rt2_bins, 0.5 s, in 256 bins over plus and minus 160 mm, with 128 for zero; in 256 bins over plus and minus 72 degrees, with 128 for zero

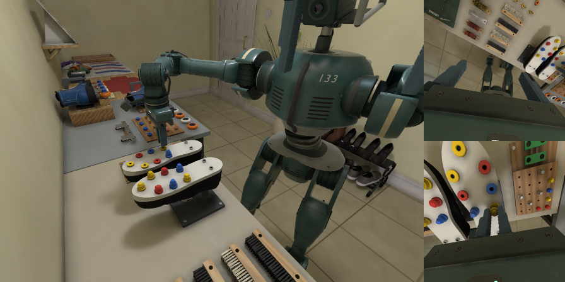R 416 -297 184, 0 1 -100, -27 -96 -1, 15. L 470 151 481, 0 0 -100, 0 -100 0, 110. Base. Camera 728 203 527, -63 -58 -52, -68 74 1

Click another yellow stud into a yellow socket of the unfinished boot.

0 128 128 107 128 128 128 254 128 128 128 128 128 128 0 128 128 128
